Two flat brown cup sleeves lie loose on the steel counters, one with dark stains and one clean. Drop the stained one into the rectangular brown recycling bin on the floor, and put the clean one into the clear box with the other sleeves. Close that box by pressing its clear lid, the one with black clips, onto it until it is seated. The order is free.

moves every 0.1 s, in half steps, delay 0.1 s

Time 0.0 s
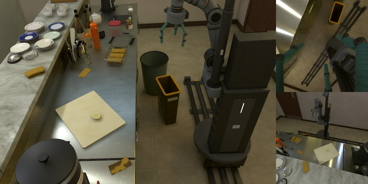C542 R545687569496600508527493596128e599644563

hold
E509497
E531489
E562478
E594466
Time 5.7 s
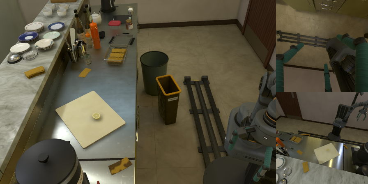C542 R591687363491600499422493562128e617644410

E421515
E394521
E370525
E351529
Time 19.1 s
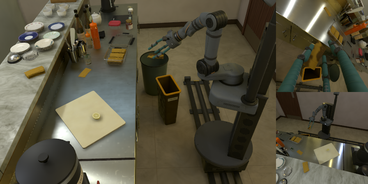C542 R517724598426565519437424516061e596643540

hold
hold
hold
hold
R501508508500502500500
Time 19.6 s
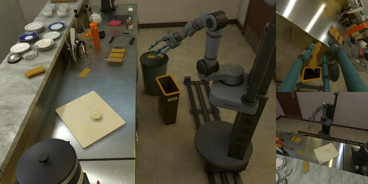C542 R517724598426565519437424516061e596643540

R505518517500506500500
R510534533500510500500e478502524
R514548544500514498500e470506536
R516560556500520498500e468512550
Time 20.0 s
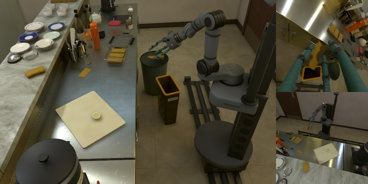C542 R519729603427565523438424520062e592644546

R520568568500522498500e470520562
R522574571499524496500
R522576571499524496500
R522574569499524496500
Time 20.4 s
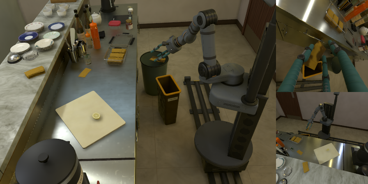C542 R523745617433567533441425531062e586650561

R522574571500524498500
R522574571500524498500
R522574569499524496500
R522574569499522496500
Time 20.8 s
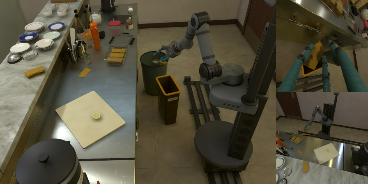C542 R528761633441568543446427541062e581661575

R524574567500522498500
R525578563500522498500
R525580555500520498500
R526584548500516498500
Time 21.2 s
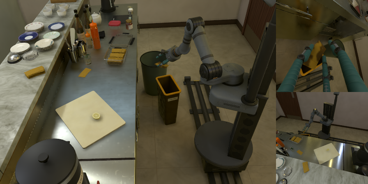C542 R533779646450570551452428550062e578675587

R528586546500514498500
R530588544500514498500
R529588542500514500500
R527590540500514500500
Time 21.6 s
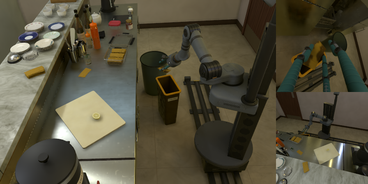C542 R540798656456571555456429556063e578692598

R527588540500514498500
R529588542500514498500
R529586540500512500500
R524576534500512500500
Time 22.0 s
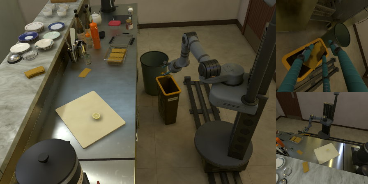C542 R546818665463572559462430560063e578711606

R519564529500510500500
R514544520500506500500
R508526513500504500500
R503512508
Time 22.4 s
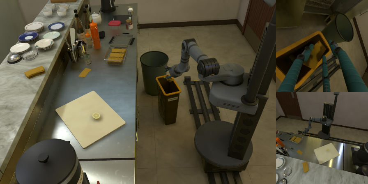C542 R550831670466572561465430563063e579721610

hold
hold
hold
hold
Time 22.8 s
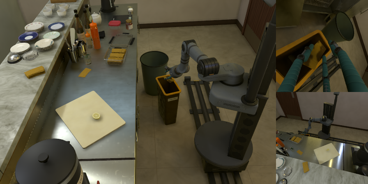C542 R551832671467572561466430563063e579722610

R497508496
R497518492
R498530486
R497536482500500500522
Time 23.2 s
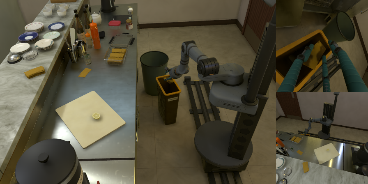C542 R550836669467572561466430563063e578725609

R495530485
R496518490
R499510494
hold
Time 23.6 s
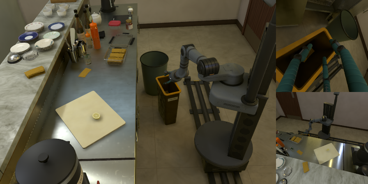C542 R549840667467572561466430563083e577730608

R500498500
hold
hold
hold
R500490500
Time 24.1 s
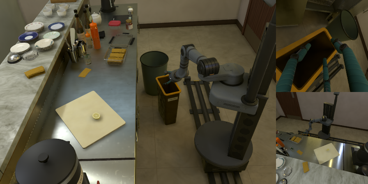C542 R549840667467572561466430563085e577729608

R500476500
R500456498
R497438494500498500465
R491422485500496500500
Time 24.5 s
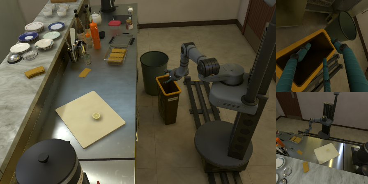C542 R549833666467572561466430563085e578720607

R485412474500492500500
R477406459500486502500
R471406446502482502500
R465408437503480504500e503416447
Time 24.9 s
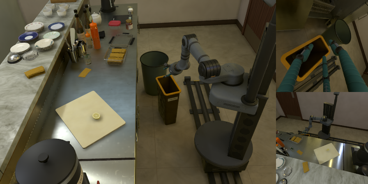C542 R546813659461571559461430560058e578700601

R462408433503478504500
R462408433503478504500
R460408434503478504500
R462408431503478504500
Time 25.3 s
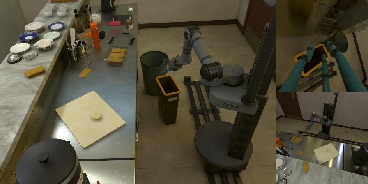C542 R538792645451569554454427551050e579682588

R462408431503478504500
R462408431503476504500
R462410429502476502500
R462412429500478502500
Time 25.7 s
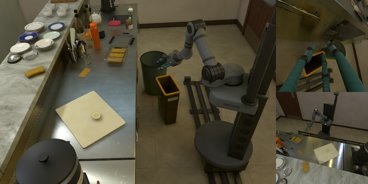C542 R530772630441566546448425541050e581665574

R459414426501476504460
R458422422503476504460
R455430416501474504460
R452438407501472506460
